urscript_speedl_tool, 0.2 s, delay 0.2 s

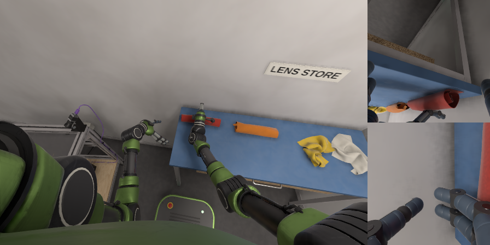R 111 795 581, 15 43 89, -7 90 -42, 13, tips 0 -15 145, 12 15 147, -12 14 146. L -130 832 436, 61 77 20, -31 0 95, 126, tips 0 75 145, 12 -74 147, -12 -74 147. Base. Camera 1710, 0 86 51, 100 0 0

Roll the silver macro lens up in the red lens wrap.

speedl(in_tool([0.000, -0.001, 0.003, 0.00, 0.00, 0.00]), a=5) # right
rq_move(229) # right
set_thumb([0.000, 0.000, 0.000]) # right
set_index([0.000, 0.000, 0.000]) # right
set_middle([0.000, -0.002, 0.005]) # right
speedl(in_tool([0.000, 0.000, 0.000, 0.00, 0.00, 0.00]), a=5) # left
rq_move(0) # left
set_thumb([0.000, 0.000, 0.000]) # left
set_index([0.000, 0.000, 0.000]) # left
set_middle([0.000, 0.000, 0.000]) # left
set_base([0.000, 0.000, 0.00])
